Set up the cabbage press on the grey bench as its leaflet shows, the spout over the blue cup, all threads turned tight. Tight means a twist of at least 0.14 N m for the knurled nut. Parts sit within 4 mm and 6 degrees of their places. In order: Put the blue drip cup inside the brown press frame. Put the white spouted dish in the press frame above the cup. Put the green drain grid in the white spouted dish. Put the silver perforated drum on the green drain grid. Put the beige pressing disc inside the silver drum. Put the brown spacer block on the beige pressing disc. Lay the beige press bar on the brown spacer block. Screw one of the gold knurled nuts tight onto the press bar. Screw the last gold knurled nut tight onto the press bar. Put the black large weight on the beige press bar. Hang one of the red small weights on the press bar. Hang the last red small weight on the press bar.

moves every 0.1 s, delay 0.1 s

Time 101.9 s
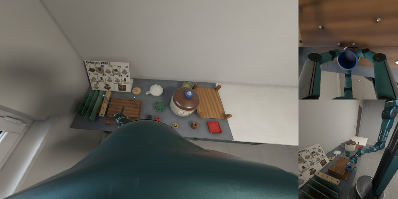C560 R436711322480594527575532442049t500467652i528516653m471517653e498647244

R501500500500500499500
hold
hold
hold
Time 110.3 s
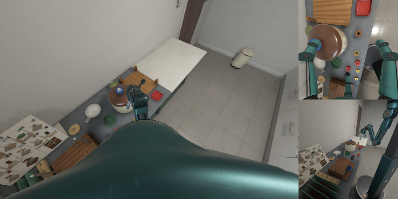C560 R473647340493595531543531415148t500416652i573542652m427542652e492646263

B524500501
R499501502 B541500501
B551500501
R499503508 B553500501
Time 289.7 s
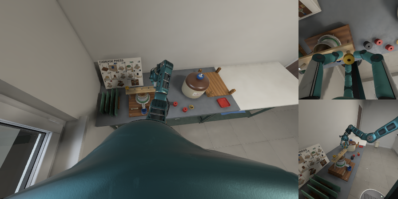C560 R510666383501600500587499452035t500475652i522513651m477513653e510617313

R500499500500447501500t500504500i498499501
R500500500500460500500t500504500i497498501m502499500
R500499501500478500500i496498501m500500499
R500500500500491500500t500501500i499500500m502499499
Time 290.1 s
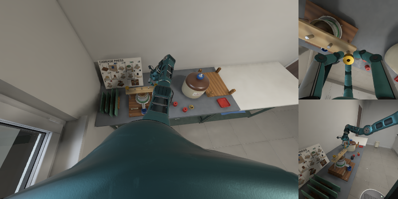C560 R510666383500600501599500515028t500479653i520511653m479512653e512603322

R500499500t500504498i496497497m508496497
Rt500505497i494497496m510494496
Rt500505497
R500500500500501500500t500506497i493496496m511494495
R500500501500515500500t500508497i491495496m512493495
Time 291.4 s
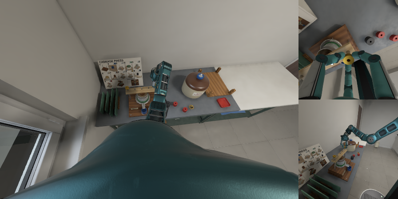C560 R510666383500600499541499409024t500481652i517510651m481511652e505626304

R498499500501528500500t500500499i499500500m499500500
R498500500500500499500t500499500i501500500
R498500500499470499500t500498500i501501500m499501500
R499501500499450499500t500498500i501500499m498501500
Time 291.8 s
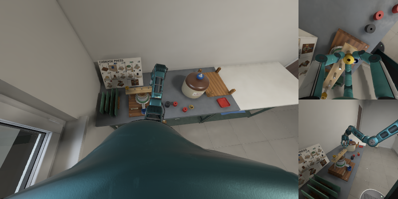C560 R510665384500600501518500402027t500480652i520511652m480512653e504627304

R500501500500442500500t500497500i501500499m497502500
R500500500500442501500t500494500i504502500m496502500
R501499501500442501500i505503500
R501499501500444501500t500504501i497498501m505497500
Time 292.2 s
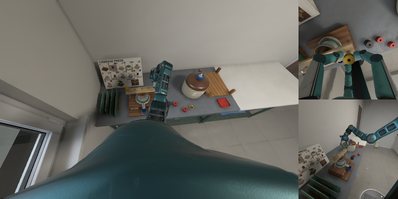C560 R510666383501600500583500444035t500475652i522513652m477513653e510618311

R500499500500445500500t500504501i497498501m505497500
R499500500500453500500t500504500i496498500m505497500
R499499500500470500500t500503500i495497500m500500499
R500499501499494500500t500504499i495497498m505497498
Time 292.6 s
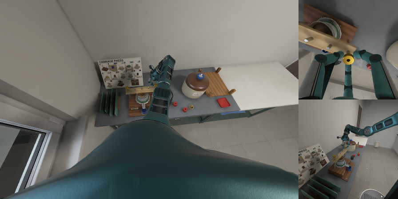C560 R510666383500600501599500512029t500478653i520512653m479512653e512604321

R501500501499523500500t500508497i491495496m511493495
R501500500500544500500t500508496i490494494m514492494
R500500500501554500500t500508496i492495496
R500500500501556500500t500509496i490494495m514492493
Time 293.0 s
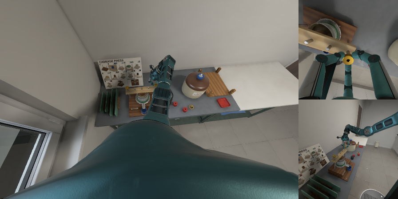C560 R510666383500600500597500476024t500481652i517510652m481511653e511615314

R499500500500557500500t500510495i489493494m515491492
R499500500500558500500t500511495i487492493m517490491
R498499500500558500500
R498499500501553499500t500508496i491494495m512493494
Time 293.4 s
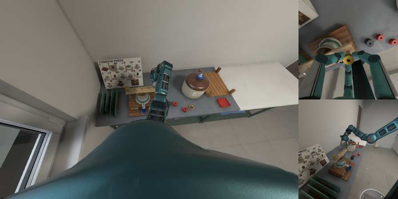C560 R510666383500600500549500413024t500481652i517510651m481511652e505626305

R498499500501536499500t500502499i497498499m503498499
R498499500500513500500t500499500i501500500m499500500
R498500500499481500500t500499500m499501500
R498500500499456500500t500498500i501500500m498501500
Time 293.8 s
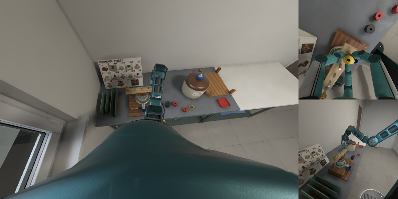C560 R510665384500600500512500401027t500480652i519511652m480512653e503627304

R500501500500444500500t500497500i501500499m497502500
R500500501500442500500t500494500i503502499m496503500
R500500500500442500500i504502500
R500500500500442501500t500503501i498499501m504498500
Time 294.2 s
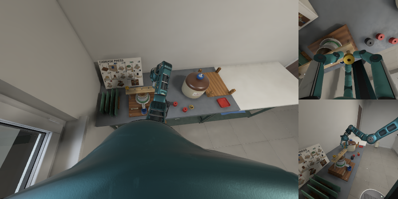C560 R510666383501600500578499438035t500475652i522513652m477513652e509619311

R501500500500445501500t500504501i497498501m504497500
R501499501500449501500t500504500i496498500
R500499500500464501500m501499500
R499499500500483500500t500504499i496497498m505497498
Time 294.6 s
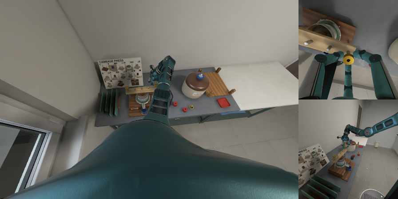C560 R510666383500600500600500508029t500478653i520511653m479512653e512604321

R500500500500511500500t500508497i490494496m511494495
R500500501500536499500t500507497i492495496m510494495
R500500500500551500500t500505498i494497497m509495496
R500499500500556500500t500506497i493496496m510494495
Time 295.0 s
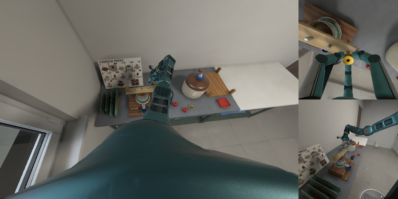C560 R510666383500600500600500493025t500480652i517510651m480511652e512610318

R500500500500557500500t500507496i491495495m512493494
R499500500500558500500t500509496i489494495m513492494
R498499499501558500500t500510496i488493494m515491493
R498499499501557500500
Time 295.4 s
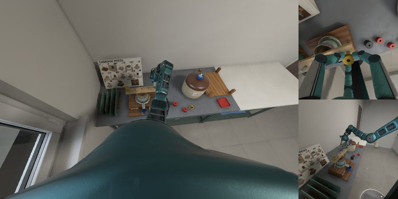C560 R510666383500600499556500417024t500481651i517510651m481511652e506625305

R498499500500543500500t500504498i494497497m506496497
R498499501500524499500t500500499i500500499m499500500
R498500500500494499500t500499500i501500500m498501500
R498500500500465499500t500498500i501500500m498501500
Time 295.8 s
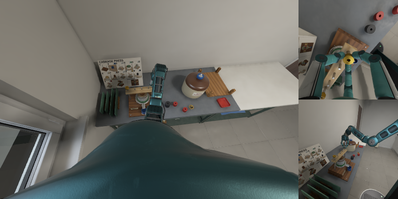C560 R510666384500600500509500400027t500480651i519511652m480512652e503627303

R499500500499447500500t500497500i500500499m498501500
R500500500500442500500t500496500i502501499m496502500
R501500501500441501500m498501500
R501500501500442501500t500499501i501501501m501500500
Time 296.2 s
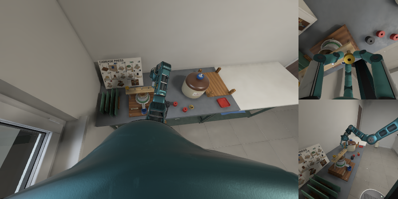C560 R510666383501600500573499431033t500476651i521512651m477513652e508621309

R500499501500444501500t500503501i499499501m504498500
R500500500500446500500i498499501
R500499500500456500500t500504500i497498500m504498500
R500499500500474500500t500503500i496498500m499500500
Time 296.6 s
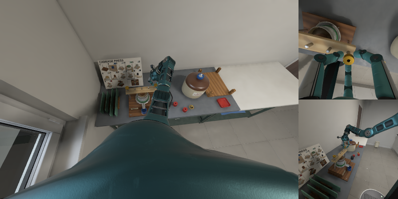C560 R510666383500600501600500503030t500479652i521512652m479512653e512606320

R500499500499489500500i496498500
R500500500t500504498i496498498m507496497
Rt500507497i493496496m511493495
Rt500506497m510494496
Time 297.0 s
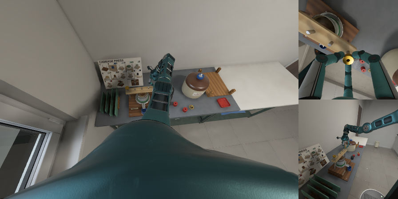C560 R510666383500600500598500519027t500480653i518510652m479512653e512602323

Rt500506497i493496497m510494496
R500499500500511500500t500511495i488493494m515491493
R500500501500531500500i487492493
R500500500501547500500t500511495m516491492
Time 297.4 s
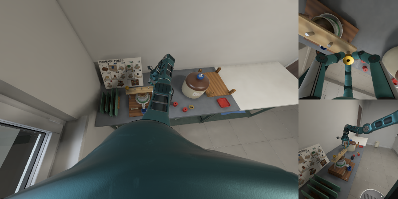C560 R510666383500600499600500500024t500481652i517510651m480511652e512607319

R500499500501555500500t500512494i487492493m517490491
R500499499500557500500t500514493i485491491m519489490
R499500500500558500500t500516492i483489489m521488488
R499500499500558499500i481489489m522487488
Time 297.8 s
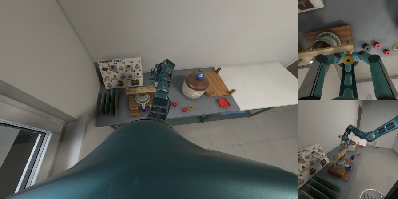C560 R510666383500600499570499429023t500482651i517510651m481511652e508622308

R498499499501558499500
R498499500501550499500t500510496i488493494m514492494
R498499500501532500500t500502499i498499499m502499499
R498499500500506500500t500499500i501500500m499501500
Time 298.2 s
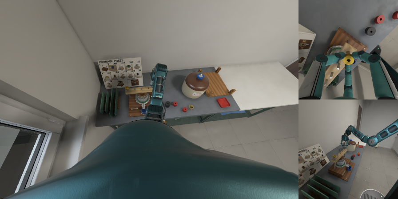C560 R510666383500600500510500401024t500481652i518510652m481511652e503627303

R498500500499475499500t500499500m498501500
R498501500499453499500t500498499i500500499
R500501500500443500500t500498500i500500499m497502500
R500500500500442501500t500494500i503502500m496502500
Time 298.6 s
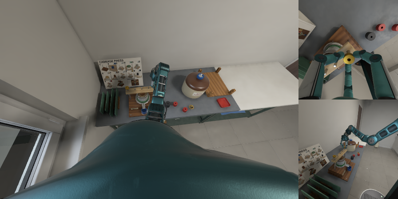C560 R510666383501600500559499419030t500479651i521512652m479512652e507624307

R500499501500442501500t500494501i504503500
R500499501500443501500t500503501i498499501m504498500
R500500501500445501500t500504500i497498500m504498500
R500500500500451500500t500505500i497498500m504498500
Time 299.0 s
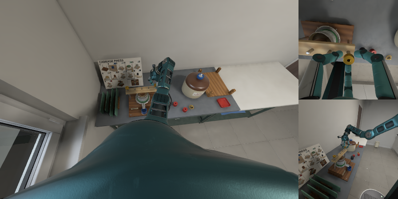C560 R510666383500600500599500487031t500478652i521512652m479512652e511611317

R500499500500467500500t500503500i496498500m499500500
R500499500500489500500t500502499i498499499m503498498
R501500501500517500500t500508496i490494495m512493494
R501500500500540500500m512493495
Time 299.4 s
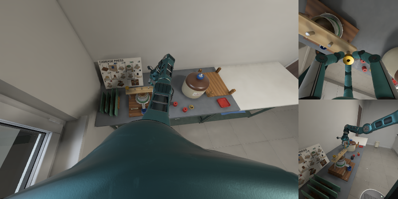C560 R510666383500600500600500506026t500480652i517510651m479512652e512606320

R500499500500553500500t500509496i491495495m513492494
R500499500500557500500t500510496i489494495m515491494
R499499499501558500500t500512494i487492493m517490492
R499499499501558499500t500514494i485491492m519489491
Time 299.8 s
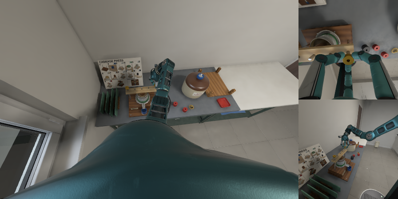C560 R510666383500600500575500434024t500481651i517510651m480511652e509621309

R498499499500557500500t500515493i482490490m521488489
R498499500500555500500t500513494i485491492m517490491
R498499500501540500500t500505498i494496497m507496497
R498499500501518499500t500499500i501500500m499500500
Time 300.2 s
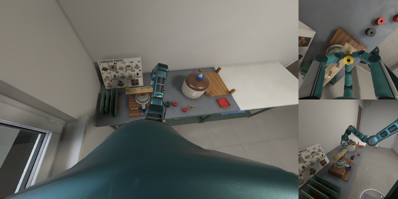C560 R510666383500600500513500401024t500481652i517510651m481511652e503627303

R498500500500487499500t500498500m499501500
R498500500499460499500t500498500i501501500m498501500
R499501500499445500500t500498500i501500499m498501500
R500500501500442501500t500496500i502501499m496502500
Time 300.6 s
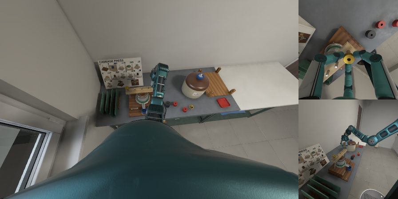C560 R510666383501600500552499415030t500478652i521512652m479512652e506625306

R501500501500442501500m498501500
R501500500500442501500t500501501i500500501m502499500
R500500500500444500500t500503500i499499501m504498500
R500499500500447500500t500504500i498499501
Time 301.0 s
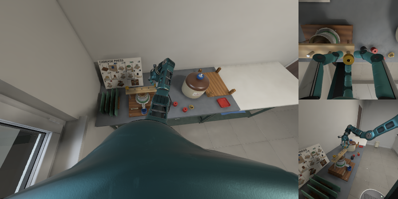C560 R510666383501600500598500479031t500477652i521512652m479512652e511613315

R499499500500460501500t500503500i497498500m504498500
R500499500500478501500i496498500m499500500
R500500501500506500500t500501500i499500500m502499499
R501500501500532499500t500506497i493496496m510494495
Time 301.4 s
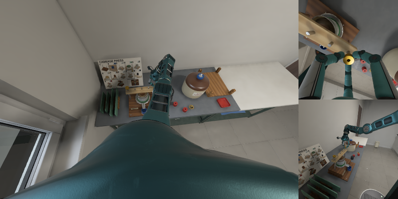C560 R510666383500600501599500512028t500480653i519511652m478512653e512605321

R501500500500550499500t500510495i489493494m515491493
R500500499500556500500t500509496i491495495m513493494
R499499500500557500500t500510495i490494495m514492493
R499499499500557500500t500512495i488493494m516490492
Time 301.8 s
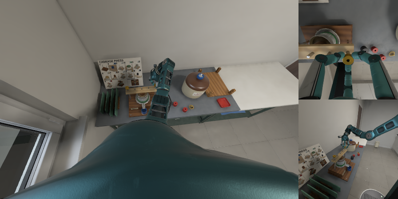C560 R510666383501600500581499441025t500481652i517510651m480512652e509620310

R498499499501558500500t500513493i486492492m519489490
R498499499501558500500t500515493i483490491m521488489
R498499500501547500500t500508497i491495496m511494495
R497499500500528499500t500500501i499500500m499500500
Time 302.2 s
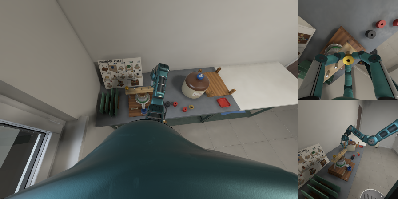C560 R510666383500600500523500403024t500481652i517510651m481511652e504626304

R497499500500500499500t500499500i501500500m499501500
R498500500500470499500t500498500i501501500m498501500
R499501500499450500500t500498499i500500499m498501500
R500500500500443500500t500497500i500500499m497502500
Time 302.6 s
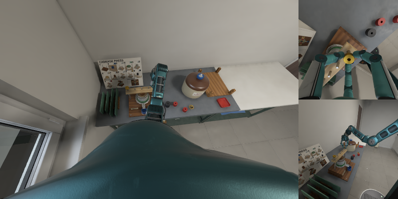C560 R510666383501600500545499411030t500478652i520512652m479512652e506626305

R500499501500442501500t500495500i503502499m497502500
R500500501500442501500t500495500i504502500
R501500501500443501500t500504500i502501501m504498500
R500500501500445500500t500504500i502501501m504498500
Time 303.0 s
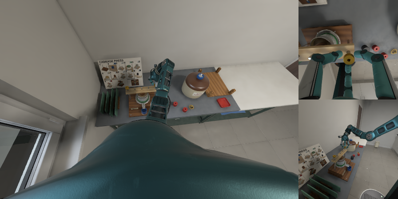C560 R510666383500600500596500472036t500475652i524514652m477513652e511615314

R500499501500454500500i502501501m504498500
R499499500500471501500t500503500m501499500
R500499500500486501500t500503499i495497499m506497498
Rt500509497i486492495m513492494
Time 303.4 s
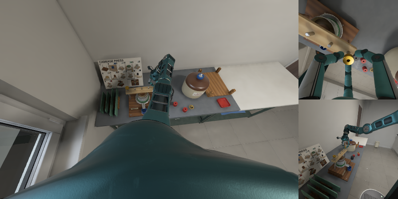C560 R510666383499600500598501518032t500480652i524514652m479512653e512602322

Rt500511494i483490492m517490491
Rt500508496i490494495m513493493
Rt500510495i491495495m515491492
R500499501500506499500i490494495
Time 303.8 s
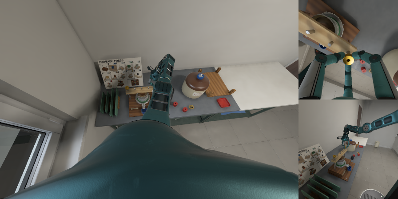C560 R510666383500600500598500519024t500481651i517510650m481511652e512602323

R500499501500520499500t500512494i488493494m518489490
R500499501500532500500t500514493i486492492m520488489
R500499500501538500500t500515493i485491492m521487488
R500499500501539500500t500511495i490494495m516490492
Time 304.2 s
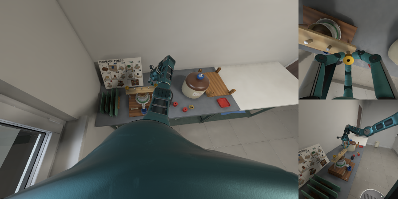C560 R510666383500600500599500488024t500481651i517510650m481511652e512609318

R500499500501539500500t500510495i491494495m515490492
R499499500500535500500t500512495i488493494m517489491
R499499500500525500500t500514493i486491492m520487488
R500500499500517500500i484490491m521486488
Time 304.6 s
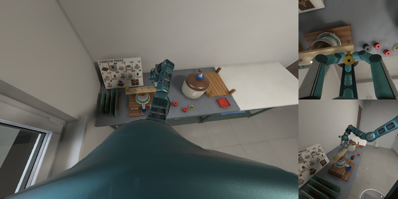C560 R510666383500600500581500441023t500483650i518510650m480511652e509620310

R500499499500495500500m521486487
Rt500511494m521486487
Rm521486487
Rm521486487
